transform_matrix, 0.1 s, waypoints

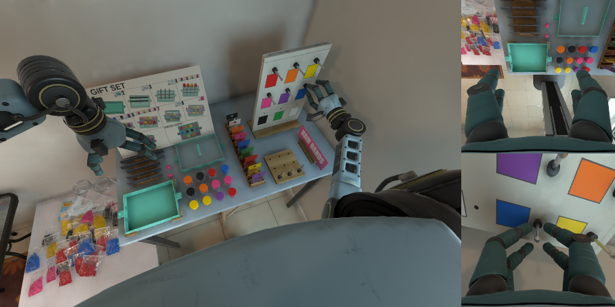R 554 -505 235, 100 0 -1, 0 26 97, 16, tips 19 -16 130, 19 16 131, -19 16 130, -19 -16 131. L 414 155 312, 0 0 -100, 0 -100 0, 112, tips 19 66 131, 19 -66 131, -19 -66 131, -19 66 131. Base. Camera 117 -22 722, 47 -16 -87, -32 -95 0
right matrix: -0.002 0.005 1.000 0.554 0.966 0.260 0.000 -0.505 -0.260 0.966 -0.005 0.235; gripper: 0.016; thumb: 0.019 -0.016 0.130; index: 0.019 0.016 0.131; middle: -0.019 0.016 0.130; ring: -0.019 -0.016 0.131
left matrix: 1.000 0.000 -0.002 0.414 0.000 -1.000 0.000 0.155 -0.002 0.000 -1.000 0.312; gripper: 0.112; thumb: 0.019 0.066 0.131; index: 0.019 -0.066 0.131; middle: -0.019 -0.066 0.131; ring: -0.019 0.066 0.131
base: 0.000 0.000 0.000

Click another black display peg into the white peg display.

right matrix: -0.002 0.005 1.000 0.543 0.966 0.260 0.000 -0.505 -0.260 0.966 -0.005 0.235; thumb: 0.019 -0.017 0.130; middle: -0.019 0.015 0.131; ring: -0.019 -0.015 0.131
left matrix: 1.000 0.001 -0.001 0.414 0.001 -1.000 0.000 0.156 -0.001 0.000 -1.000 0.312
base: 0.000 0.000 0.001
